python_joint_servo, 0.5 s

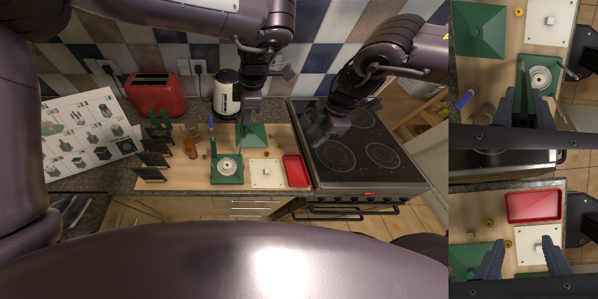R joints 135 58 -131 114 -80 20 49, 433 -302 223, -1 0 -100, -100 -1 1, 48. L joints 130 -3 -115 84 -66 43 88, 463 -69 282, 0 0 -100, -100 0 0, 20. Torso joints 840. Base. Head 0 57. Camera 125 -3 628, 54 0 -84, 0 -100 0
right.servo_j([2.360, 1.017, -2.288, 1.987, -1.402, 0.347, 0.850])
right.gripper.move(0.048)
left.servo_j([2.275, -0.057, -2.012, 1.471, -1.153, 0.743, 1.531])
left.gripper.move(0.020)
torso.move(0.840)
base.move(0.000, 0.000, 0.000)
head.move(0.001, 0.999)

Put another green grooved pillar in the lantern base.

right.servo_j([2.359, 1.017, -2.288, 1.988, -1.402, 0.347, 0.851])
left.servo_j([2.251, -0.059, -2.014, 1.483, -1.141, 0.708, 1.547])
left.gripper.move(0.011)
head.move(0.004, 0.998)
